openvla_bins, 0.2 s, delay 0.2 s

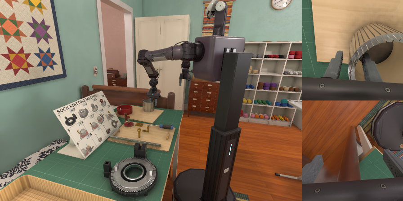R 332 -145 1530, 0 95 32, 52 27 -81, 110. L 21 37 1432, -1 95 31, -92 -13 37, 35. Base. Camera 560, 0 -95 -32

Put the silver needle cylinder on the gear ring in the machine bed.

128 128 128 128 128 128 255 128 128 128 128 128 128 0 128 128 128
